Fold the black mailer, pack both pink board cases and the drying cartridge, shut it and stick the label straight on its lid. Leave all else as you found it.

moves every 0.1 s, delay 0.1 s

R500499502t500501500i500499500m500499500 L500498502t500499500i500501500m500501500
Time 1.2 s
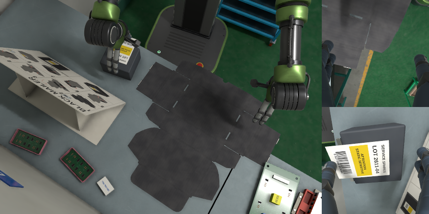C571 R467726378500600500464500407126t500425646i512574647m488574647e477640442 L593726331500600500535500593126t500575645i512426647m488426647e590633394

R501497496499505499500t500509500i500491500m500491500 L493497500498496501500t500491500i500509500m500509500
R504495488498511498500t500512500i500488500m500488500 L482495498496489502500t500488500i500512500m500512500
R506492480496518497500t500511500i500489500m500489500 L472493496494483503500t500489500i500511500m500511500
R507491477496521496500t500510499i500490499m500490499 L466491494493480504500t500489500i500511500m500511500
R507491475495523496500t500511500i500489500m500489500 L464491493493478504500t500489500i500511500m500511500
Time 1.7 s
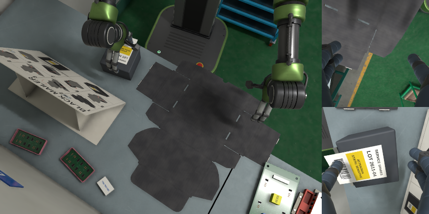C571 R469724373502600497450499413103t500439646i512559647m488559647e476637439 L586724330498600495521506598104t500561646i512440647m488440647e588635396

R508491475496523496500t500511500i500489500m500489500 L464491494493478504500t500489500i500511500m500511500
R508490475496523495500t500501500i500499500m500499500 L464491494493478504500t500493500i500504500m500504500
R508490476496523495500t500510500i500493500m500493500 L464491493492478505500t500491500i500507500m500507500
R507490479496523495500t500503500i500497500m500497500 L465491494493478505500t500498500i500503500m500503500
R507491481496523495500t500504500i500496500m500496500 L465491494494478505500t500498500i500504500m500504500
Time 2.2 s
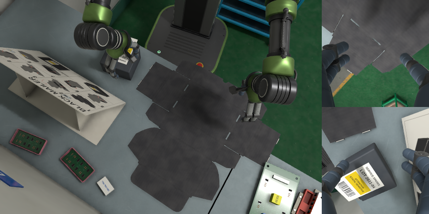C571 R472721362506599490425498434080t500451646i512549647m488549647e474634435 L571721326496599483489516598079t500548646i512452647m488452647e585639401

R506491484497523495500t500508500i500493500m500493500 L466492495495478505500t500487499i500509500m500509500
R505491487497522494500t500520498i500484499m500484499 L468492497497478506500t500500499i500500499m500500499
R505491490498522493500t500506500i500496500m500496500 L470492498498478507500t500490499i500508499m500508499
R504492493498522493500t500493500i500504500m500504500 L473492500500478508500t500506500i500497500m500497500
R504491493498523493500 L475493502501478508500
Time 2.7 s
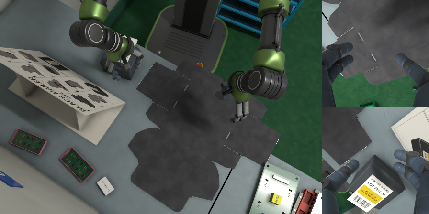C571 R475718357510598485409503458059t500463645i512539647m488539647e474635437 L560719324495597478462519590067t500541645i512457646m488457646e583641403

R504492495499523493500 L476493503502478509500
R504491494499523493500 L477493503503478509500
R504492495499522493500 L477492503503478509500
R503492494498522493500i500501500m500501500 L478493502503478509500
R503492494499522493500 L478493503503479509500
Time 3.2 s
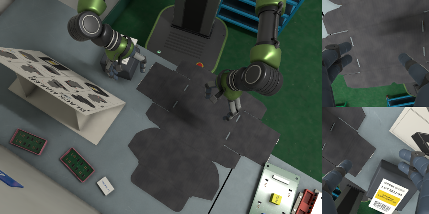C571 R476715353514597480401511488076t500452646i512546647m488546647e474640443 L550716324490597479434510574076t500547645i512454647m488454647e582642406

R504492494499523493500 L478493503503479509500
R504492494499523493500 L477493503503479509500
R504492494498523493500 L477493503503478509500
R504492495498522493500 L477493503503478509500
R503493496499518494500 L482494502503483508500
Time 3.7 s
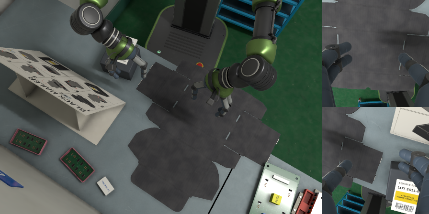C571 R478712350516595474404521520077t500452646i512546647m488546647e475644449 L540714325485597480414498551076t500547645i512454647m488454647e582645411

R502496498499511496500 L489496502
hold
L499499501500498501500
hold
hold
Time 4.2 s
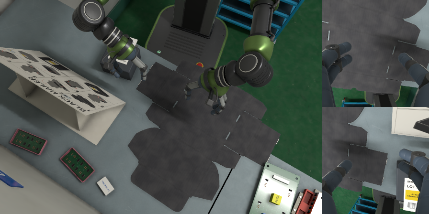C571 R478711349516594472409525532077t500452646i512546647m488546647e476646453 L537713325482596480409491540076t500547645i512454647m488454647e582646413

hold
hold
R501498502 L500498502
hold
hold
R500499502 L500499502
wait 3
B500501500
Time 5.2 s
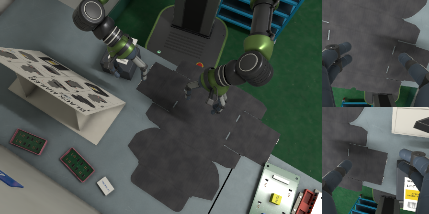C571 R478711350516594471409525531077t500452646i512546647m488546647e476646453 L537713325482596480409491540076t500547645i512454647m488454647e582647414

B503507497
B508517493
B513528489
B517539486
B522547483
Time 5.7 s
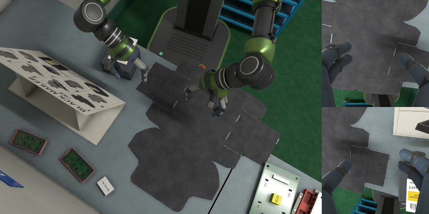C571 R480711345516594471409526534077t500452646i512546647m488546647e484646446 L538712320482596480410492542076t500547645i512454647m488454647e588646404

B525553480
B526557478
B527559478
B527557478
B525554479
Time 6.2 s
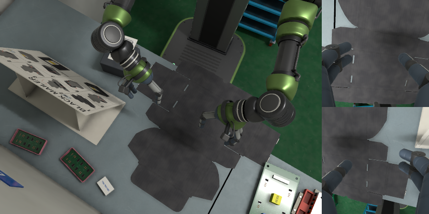C571 R493711326513594470412525541077t500452646i512546647m488546647e503646427 L548713296480596481413491549076t500547645i512454647m488454647e603647376

B522549481
B519542484
B515532488
B510522492
B504510496
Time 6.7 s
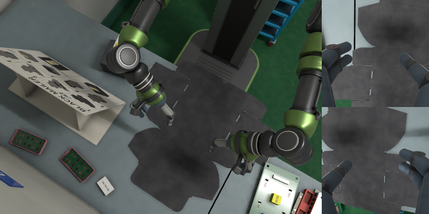C571 R500711311511595469415525546077t500452646i512546647m488546647e515647414 L554713277479596483416491554076t500547645i512454647m488454647e613647357

R498498504
hold
hold
hold
hold
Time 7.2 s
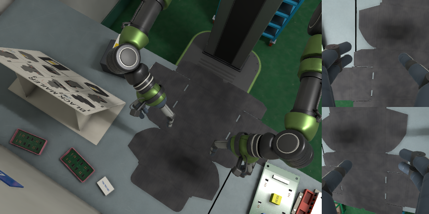C571 R500710312512594469415526546077t500452646i512546647m488546647e515647414 L553712278479596483417492555076t500547645i512454647m488454647e613647357

L502500498
hold
hold
hold
hold
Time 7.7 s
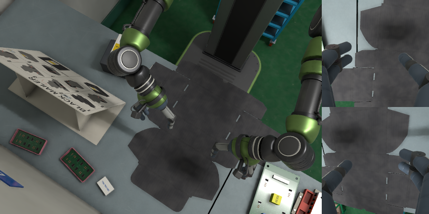C571 R500711310511594469415525546077t500452646i512546647m488546647e515647413 L554713277479596483417491554076t500547645i512454647m488454647e613647357

hold
hold
hold
R501502501 L501502501
R500508502e499508498 L500508502e499508498
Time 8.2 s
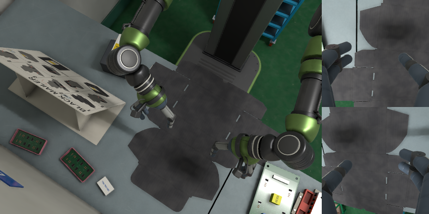C571 R500711311511594469415525546077t500452646i512546647m488546647e515646413 L554713277479596483417491554076t500547645i512454647m488454647e613647357

R500517502e499517498 L500517502e499517498
R500526502e499524497 L500526502e499524498
R500531501e498525497 L500531501e499526497
R500532500e498525497 L500532500e499526497
R501529500e499526497 L501529501e499526497
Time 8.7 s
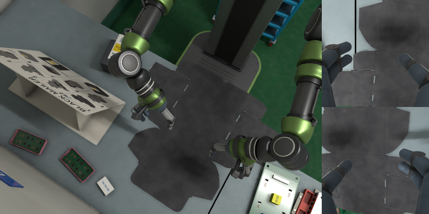C571 R500718311511594469415525546077t500452646i512546647m488546647e515653413 L554720277479596483417491554076t500547645i512454647m488454647e613653357

R501527501e499526498 L501526501e499526498
R501525502e499526498 L501525501e499526498
R500525502e499526498 L500525501e499526498
R500524501e499527498 L500524501e499527498
R500519501e499526499 L500518501e499526499
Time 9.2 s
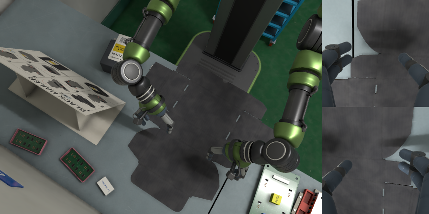C571 R500730311511594469415525546077t500452646i512546647m488546647e515664413 L554732277479596483417491554076t500547645i512454647m488454647e613664356

L500510501
hold
hold
hold
L500502499t500495500i500505500m500505500
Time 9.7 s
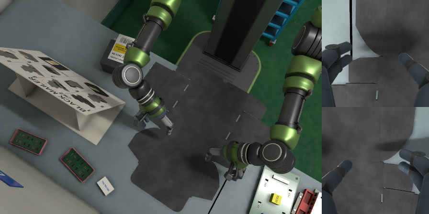C571 R500735311511594469415525546077t500452646i512546647m488546647e515671413 L554736277479596483417491554076t500547645i512454647m488454647e613671357

R500501500t500506500i500495500m500495500 L500503498t500488500i500512500m500512500
R500501499t500502500i500498500m500498500 L500502497t500488500i500512500m500512500
Rt500508500i500494500m500494500 Lt500488500i500512500m500512500
R501500500t500499500i500501500m500501500 Lt500497500i500503500m500503500
R501500500i500501500m500501500 Lt500486497i500511498m500511498
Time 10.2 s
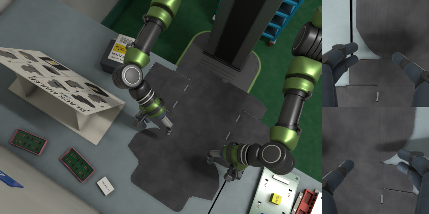C571 R500735310511594469415525546070t500456646i512543647m488543647e515671413 L554737276479596483417491554053t500535646i512466647m488466647e612670356

Lt500498500i500502500m500502500
Lt500487497i500511498m500511498
Lt500502502i500500501m500500501
Lt500502501
Li500497501m500497501
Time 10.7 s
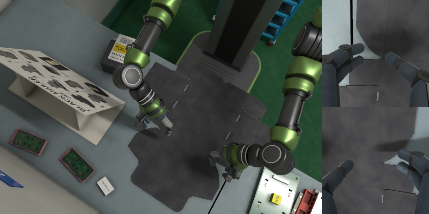C571 R500735310511594469415525546072t500455646i512544647m488544647e515670413 L554737276479596483417491554034t500526645i512474646m488474646e613670356

hold
R500505502 L500504501
R499514502500501500500 L498513501
R497522503 L497521501500501500500
R495527503 L496526501
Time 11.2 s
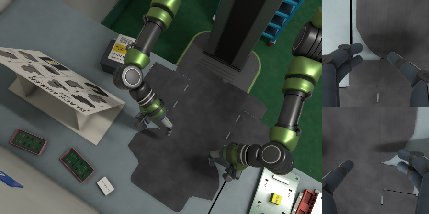C571 R500737310511594469415525546072t500455646i512544647m488544647e515670412 L554739276479596483417491554040t500529645i512472647m488472647e612670355

R498523503 L496523503
R504514501 L494514507
R512505499 L492506511
R518500497 L490500514
R519500502 L493500519
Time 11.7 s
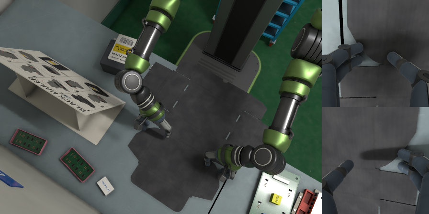C571 R501745310511595469415525547073t500455646i512544647m488546647e515669411 L551746278479596483417491555040t500529645i512472647m488471647e611669354

R514500512m500498500 L499500523m500501500
R509501523 L504500527
R507500529m500498500 L507500530m500501500
R506500531 L508500531500499500500
R506500530500499499500 L508500531m500502500
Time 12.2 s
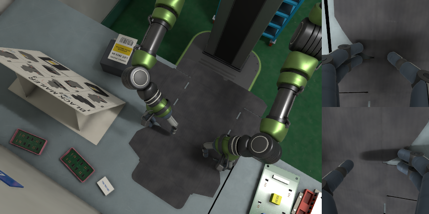C571 R505745315511594469415525547072t500455646i512544647m488543646e518673417 L550746286479596483417492555040t500529645i512472647m488471647e613673362

R506500529 L507500530
R506500526 L506500528
R505500522m500501501 L505500523
R504501517 L504501518
R502499511500500500500m500502500 L503499510
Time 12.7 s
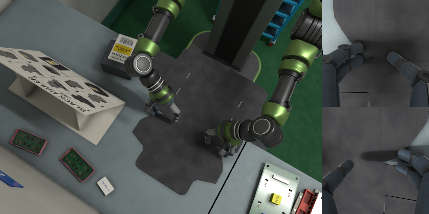C571 R507745326512594469415526546071t500455646i512544647m488542647e522677428 L553746297479596482417492555040t500529645i512472647m488472647e618678373

R498495504 L502495502
R497483500m500503500 L500483498
R497466496 L498466496500499500500
R499462497m500501500 L497462498m500499500
R501472499m500499500 L498472500
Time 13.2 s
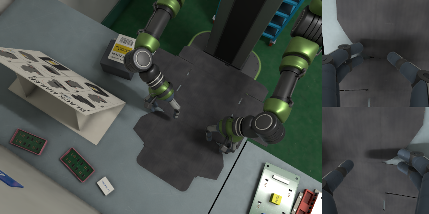C571 R507739327512594469415526546072t500455646i512544647m488545647e523678430 L553740298479596482416492554039t500529645i512472647m488473647e618679376

Rm500499500
hold
hold
hold
hold
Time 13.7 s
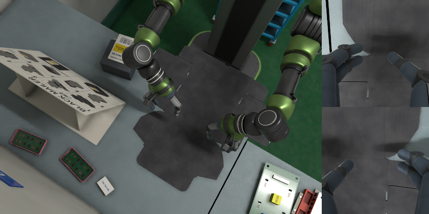C571 R507734327512594469415526546072t500455646i512544647m488544647e523678430 L553735298479596482416492554040t500529645i512472647m488472647e618679376

hold
B496502500
B486508498
B472515497
L504497503 B461521496
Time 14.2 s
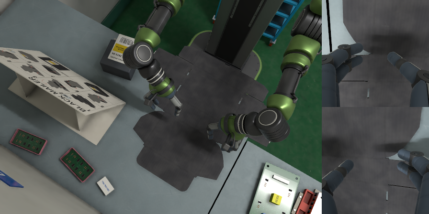C571 R508734328512594469415526546072t500455646i512544647m488544647e525678432 L554736299480596483416492554040t500529645i512472647m488472647e621679377

R506496503 B454525495
B454525495
B460522496
B473515497
B488507498
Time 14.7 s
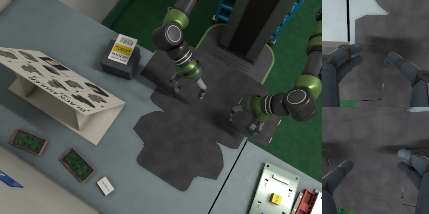C571 R531733344511594469416525548072t500455646i512544647m488544647e547678446 L576735315478596482417492555040t500529645i512472647m488472647e642679390

hold
hold
hold
hold
hold
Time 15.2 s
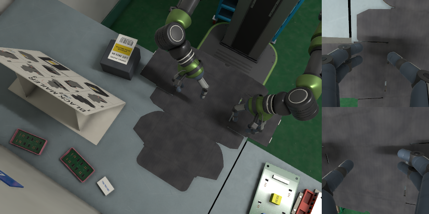C571 R531734344511594469416526548072t500455646i512544647m488544647e550678447 L576736315479596483417492556040t500529645i512472647m488472647e644679391

hold
hold
hold
hold
hold
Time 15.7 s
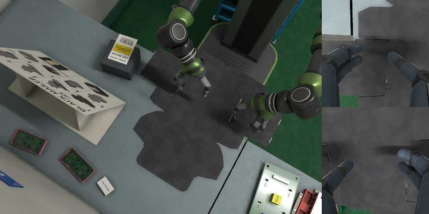C571 R532734345511594469416526548072t500455646i512544647m488544647e550678448 L577735315479596483417492556040t500529645i512472647m488472647e644679391

hold
hold
R502506502503501506500 L505500522501495506500
R502513503507502512500 L508502542503490511500
R502518504509503517500 L511503559504486515500
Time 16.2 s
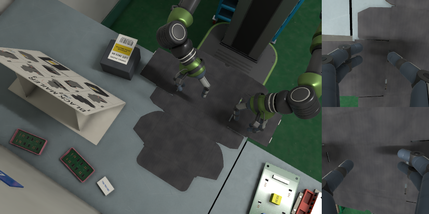C571 R532735345508595470416522549072t500455646i512544647m488544647e551678448 L578736318477596483416489554040t500529645i512472647m488472647e648680397

R502520506510503518500 L512502565504484517500
R502523505508502516500 L512502568504484518500
R502527503506502512500 L512503568504484518500
R501526501 L512503567504484518500
R500523501 L512503567504484518500
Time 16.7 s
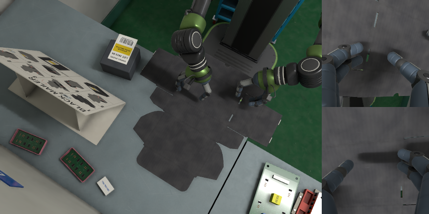C571 R532743347488597481415500553072t500455646i512544647m488544647e553678447 L581737342461590481412469536040t500529645i512472647m488472647e660682421

R500515501 L512503567504484518500
L512504565504484517500
L510508559504484517500
L509512550505486515500
L508512533504490510500
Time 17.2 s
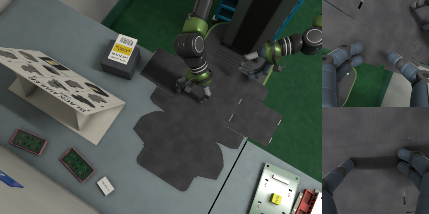C571 R532747347485597482415497553072t500455645i512544647m488544646e553678446 L585738368444579475417446514040t500529645i512472647m488472647e679674444

L505508517
L502503506501497502500
hold
Rm500498501 L499500500
hold
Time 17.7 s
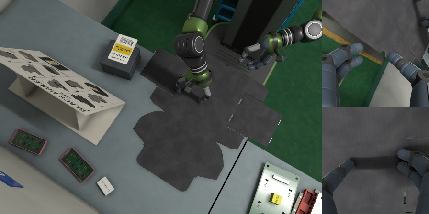C571 R532747347485597482415497553072t500455645i512544647m488545646e553678446 L587740377440575472421438505040t500529645i512472647m488472647e688670445

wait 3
L498501498
hold
Rm500497502
hold
hold
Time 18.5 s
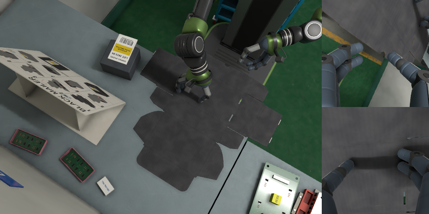C571 R532747347485597482415497553072t500455645i512544647m488545646e553678446 L586741376440575472421438505040t500529645i512472647m488472647e688671445

Rm500497501 L499514500
L498527501
Rt500499501 L498534502
L497530500
L492518490
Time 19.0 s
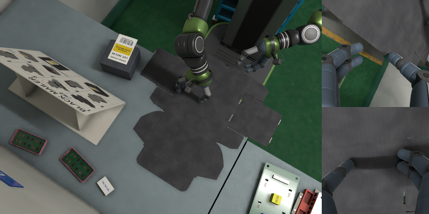C571 R532747347485597482415497553072t500455645i512544647m488544647e553678446 L586748377439575472422438505040t500529645i512472647m488472647e686673442

L487506481
L487494479501501500500
L491486484502502499500
L496474488504505499500
Rt500499500 L500464489506508498500
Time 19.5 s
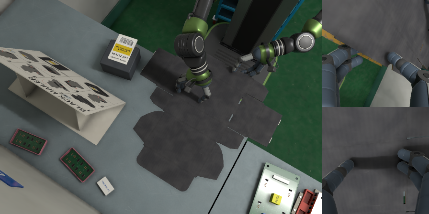C571 R532747347485597482415497553072t500455646i512544647m488544647e553678446 L582750371439575474422438505040t500529645i512472647m488472647e681675439

L500459486507510498500
L498460481508511498500i500503499
L495464475508511498500
Rm500498501 L492469470508511498500i500506499
L489475467507510498500i500508498
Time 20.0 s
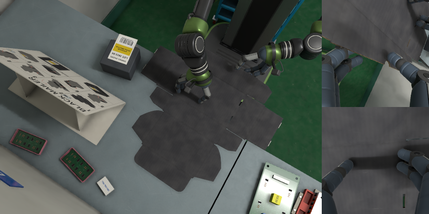C571 R532746346484597482416496554072t500454645i512544647m488543646e553678446 L582736366438578489422439509042t500529645i512467647m488472647e673676440

Rt500501500 L486482465505510498500i500509498
L483491466503510497500i500510498
Rm500500502 L482498467501510497500i500511498
Rt500502501 L482506471500509497500i500512498
Rm500502502 L484513476499508497500i500512498
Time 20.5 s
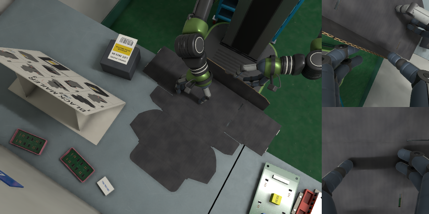C571 R532747346485597482416497554072t500454645i512544647m488541646e553678446 L577730354440580503421440515042t500529645i512468647m488472647e662681425

Rt500502501m500503501 L488521484499507498500i500509498
Rm500504501 L492525490499505499500
Rt500502500 L495522496i500501500
Rm500505501 L497515498i500497502
L498509500i500493503
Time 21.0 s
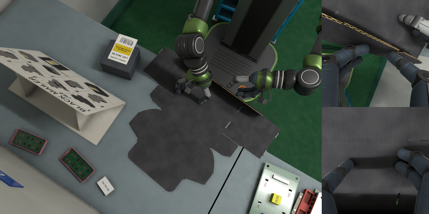C571 R532747346485597482416497554071t500454646i512544647m488541647e553678446 L573737347443582508421442522035t500529645i512483643m488472647e656682414

Rt500502500m500506501 L498505500i500490504
L498504500i500488504
Rt500503500m500507501 L498504500i500486504
Li500485504
Rm500508500 L499504501i500484504
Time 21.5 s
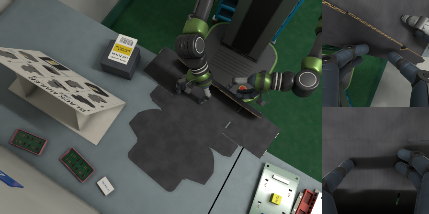C571 R532747346485597482416497554071t500455645i512544647m488541647e553678446 L572739347443582508421442522036t500529645i512481645m488472647e656682413

Li500484503
Rm500508500 Li500484503
Rm500508501 L499504500i500484502
Rm500509501
Li500485502
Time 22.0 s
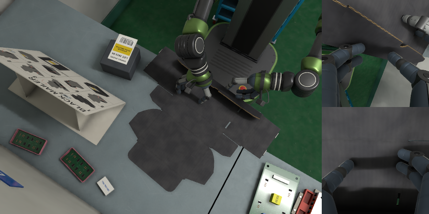C571 R532747346485597481415497553071t500455645i512544647m488542646e553678446 L572739347443582508421443522038t500529645i512475646m488472647e656682413

Rm500510501 L499504500i500484503
Li500483503
Rm500510501 L499504500
Rm500511501 Li500482503
Rt500502501 L499505500
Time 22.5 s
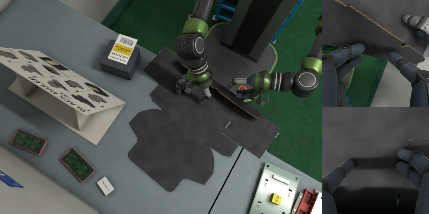C571 R532747346485597482416497553071t500455645i512544647m488542646e553678446 L572740347443582508421443522038t500529645i512475646m488472647e656682413

Li500481503
Rm500511501
L498505500i500480503
Rt500501500 L498506500i500479503
Rm500510500
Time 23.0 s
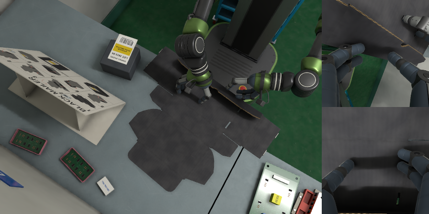C571 R533747346485597481416497554072t500455646i512544647m488544647e553678446 L572740347443582507421443522038t500529645i512475646m488472647e656682413

Li500478503
hold
Rm500501500 L499506500i500477503
Rt500505500i500497500m500499500 L499507500
Rt500510500i500493500m500495500 Li500476503
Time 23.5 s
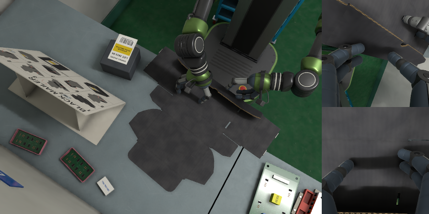C571 R532747346485597481416498554074t500455645i512544647m488548647e553678446 L572740347443582507421443522039t500529645i512474646m488472647e656682413

Rt500514499i500490499m500491500 Li500475503
Rt500512499i500493499 L498507500
Rt500508500i500498500m500496500 Li500474503
Rt500504500i500502500m500497500 L498508500
Rt500502501m500499500 Li500473503
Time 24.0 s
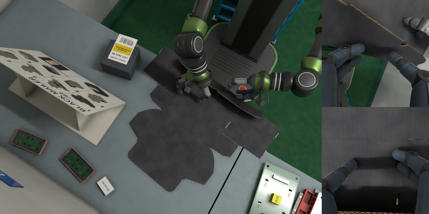C571 R532747346486597481415498553063t500460645i512536646m488545647e553678446 L572740347443582507421443523039t500529645i512474646m488472647e656682413

Rt500501501i500503500
Rt500500501m500501500 L499503500i500472503
Rt500499501i500503501 L499497501i500471503
Rt500497501i500504501m500498500 L499486501
Ri500504500 L500477501500499501500
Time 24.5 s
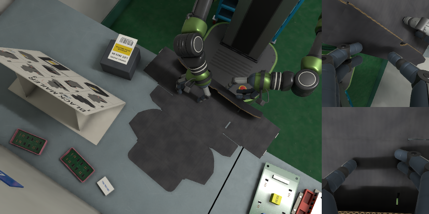C571 R532747346486597481415499553065t500460645i512540647m488544647e553678446 L572739347443582507421443522042t500529645i512468648m488472647e656682413

Rm500499500 L504475507501496502500i500483500
Rt500502500i500497499 L510478516501494503500i500495500
Ri500496500 L515485527501492503500i500505500
L518491533500492504500i500511500
L519496529i500519499
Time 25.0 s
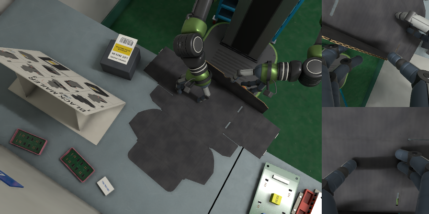C571 R532747346486597481415499553065t500460645i512539646m488544646e553678446 L576731352441580504421441516050t500529645i512451649m488472647e660682421

L519499519500500502500i500518498
L523501506502508501500i500514498
L528503497503516500500
L533504492503521499500
L535504491504524499500
